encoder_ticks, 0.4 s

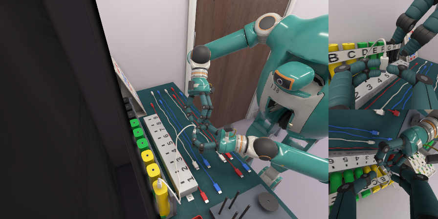R joints 52 47 -29 112 66 -73 -40, 512 -87 210, 41 54 -74, -24 84 48, 32, tips 0 -25 145, 12 24 147, -12 25 147. L joints 30 16 -31 98 40 -21 78, 541 -64 163, 67 -74 -6, -74 -67 3, 10, tips 0 15 129, 12 -13 130, -12 -11 130. Torso joints 484. Base. Camera 808 253 633, -34 -68 -65, -88 47 -4
2634,2584,1713,3324,2799,1219,1589,32,0,-25,145,12,24,147,-12,25,147,2388,2226,1695,3165,2508,1812,2930,10,0,15,129,12,-13,130,-12,-11,130,484,0,0,2048

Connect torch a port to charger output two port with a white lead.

2642,2567,1696,3309,2766,1227,1596,32,0,-25,145,12,24,147,-12,25,147,2388,2226,1695,3165,2508,1813,2930,0,0,7,124,12,-4,125,-12,-7,129,484,0,0,2048
